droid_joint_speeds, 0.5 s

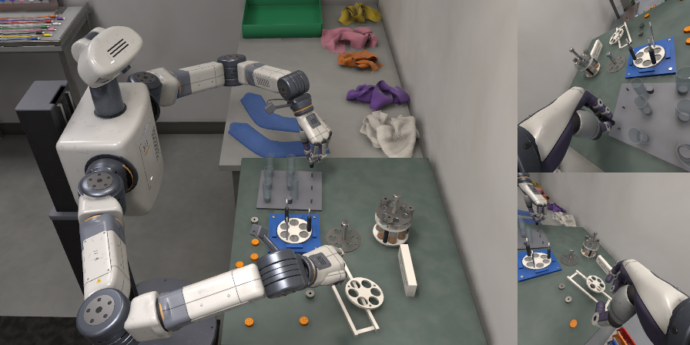R joints 83 75 -68 88 117 -66 -20, 558 -375 181, 0 30 -95, 82 54 18, 25, tips 16 19 106, 16 74 108, 7 43 74, -10 40 66, -21 39 60. L joints 74 46 -65 104 80 -69 3, 563 132 89, 0 0 -100, -63 77 0, 3, tips 14 -37 125, 25 -54 126, 6 -56 125, -10 -41 61, -21 -40 56. Torso joints 623. Camera 495 -1082 1069, -6 76 -65, 100 4 -4

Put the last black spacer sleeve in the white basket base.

[0.00, 0.00, 0.00, 0.00, 0.00, 0.00, 0.00, 0.74, 0.000, 0.000, 0.000, 0.000, 0.000, 0.000, 0.000, 0.000, 0.000, 0.000, 0.000, 0.000, 0.000, 0.000, 0.000, 0.26, -0.43, -0.05, 0.02, -0.05, -0.18, 0.37, 1.00, 0.000, 0.000, 0.000, 0.000, 0.000, 0.000, 0.000, 0.000, 0.000, 0.000, 0.000, 0.000, 0.000, 0.000, 0.000, 0.001]
